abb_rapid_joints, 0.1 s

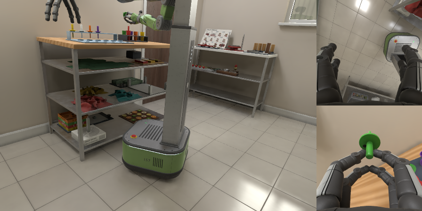R joints 48 -32 44 90 85 -34 64, 508 -496 1064, 94 -34 6, -24 -76 -60, 10, tips 19 -12 147, 18 14 146, -18 6 144, -18 -6 144. L joints 51 -22 90 48 113 156 152, 333 505 987, 0 0 -100, 0 -100 0, 126, tips 18 74 147, 18 -74 147, -18 -74 147, -18 74 147. Torso joints 738. Base. Camera -342 1299 962, 25 -91 -34, -95 -29 7
T_ROB_R: MoveAbsJ [48.2,-31.9,43.6,89.8,84.7,-33.9,63.6], vmax, fine, tool0;
T_ROB_R: g_MoveTo 9.8;
T_ROB_R: Set_thumb [18.5,-11.8,146.9];
T_ROB_R: Set_index [18.4,14.0,146.4];
T_ROB_R: Set_middle [-18.4,6.3,143.5];
T_ROB_R: Set_ring [-18.4,-6.4,143.5];
T_ROB_L: MoveAbsJ [50.6,-21.9,89.9,47.8,113.0,156.0,152.4], vmax, fine, tool0;
T_ROB_L: g_MoveTo 126.1;
T_ROB_L: Set_thumb [18.4,74.0,146.6];
T_ROB_L: Set_index [18.4,-74.1,146.5];
T_ROB_L: Set_middle [-18.4,-74.1,146.5];
T_ROB_L: Set_ring [-18.4,74.1,146.5];
Set_torso [738.5];
Set_base [0.0,0.0,0.0];

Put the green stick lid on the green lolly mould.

T_ROB_R: MoveAbsJ [44.0,-30.2,41.6,89.6,86.7,-22.4,62.1], vmax, fine, tool0;
T_ROB_R: g_MoveTo 0.0;
T_ROB_R: Set_thumb [18.5,-3.2,143.6];
T_ROB_R: Set_index [18.4,1.9,141.6];
T_ROB_R: Set_middle [-18.4,2.1,141.6];
T_ROB_R: Set_ring [-18.4,-2.1,141.7];
Set_base [-0.2,0.0,0.0];
